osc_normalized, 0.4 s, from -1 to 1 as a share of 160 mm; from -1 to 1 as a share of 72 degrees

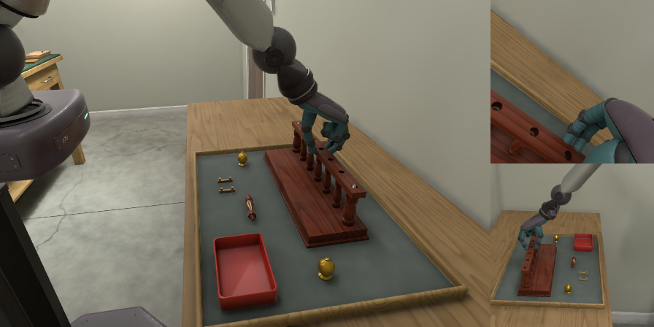R 642 -1 972, 0 1 -100, 100 3 0, 20, tips 16 31 124, 23 66 125, 6 66 125, -10 43 56, -22 42 51. Base. Camera 393 -567 1265, 13 87 -48, 99 -16 -2

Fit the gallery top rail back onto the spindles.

[-0.002, -0.002, -0.033, 0.000, 0.000, 0.000, 0.88, 0.000, 0.000, 0.000, 0.000, 0.000, 0.000, 0.000, 0.000, 0.000, 0.000, 0.000, 0.000, 0.000, 0.000, 0.000, 0.000, 0.000, 0.000]
